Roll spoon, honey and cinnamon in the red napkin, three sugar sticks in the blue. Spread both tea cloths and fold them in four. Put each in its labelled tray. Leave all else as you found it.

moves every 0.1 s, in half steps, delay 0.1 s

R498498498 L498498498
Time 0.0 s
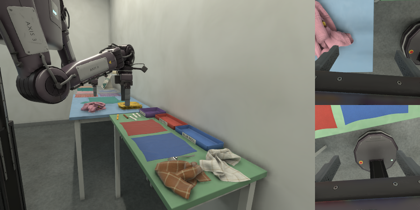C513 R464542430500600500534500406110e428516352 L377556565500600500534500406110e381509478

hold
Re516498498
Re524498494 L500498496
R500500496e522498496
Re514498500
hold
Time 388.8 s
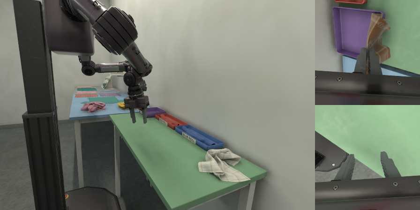C513 R480568440515599507594488467050e471481361 L472558566533593517417537459004e372500557

Le508454550
Le510454544
Le512454540
Le514454536
L498498498e514458532
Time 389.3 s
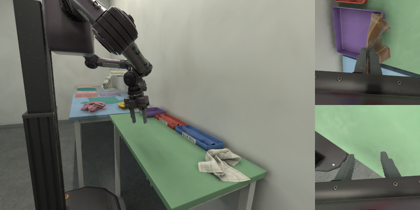C513 R480568440515599507594488467050e471481361 L472558566533593517417537459004e374487570

L484500494e502470520
L466500488498500504500e486482512
L456500484
L454500482498502504500
L456502484496502506500
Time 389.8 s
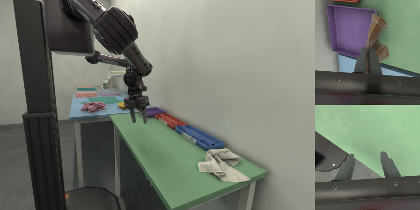C513 R480568440515599507594488467050e471481361 L465558564531594516416535459004e369481573

L458502484
L458502484498500504500
L456502484498500506500
L456502484498500506500
L456502482498500504500
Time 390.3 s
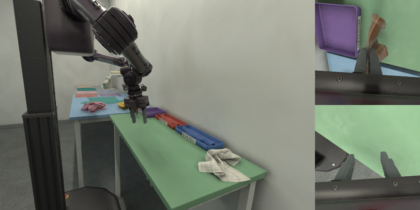C513 R480568440515599507594488467050e471481361 L453559560527595513414530459004e363477575

L456502482498500504500
L456504484498500506500
L456504484498500506500
L456504482498500504500
L456502480498500504500
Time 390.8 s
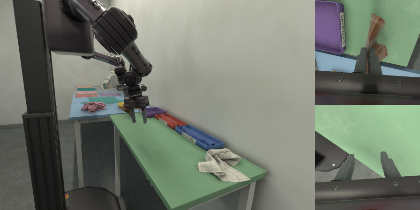C513 R480568440515599507594488467050e471481361 L441560555522597511413525458004e357472576

L452502480498500504500
L452502480498500504500
L450504478498502504500
L450504478498500504500
L450502478498500504500
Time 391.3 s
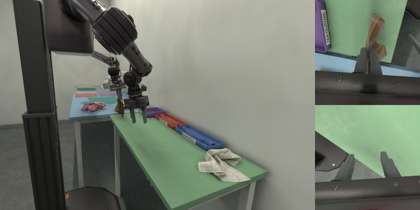C513 R480568440515599507594488467050e471481361 L428561550519598509412521458004e352464576

L450502478498500504500
L452504480498500504500
L454506480498500504500
L458506480498500504500
L464506484498500504500
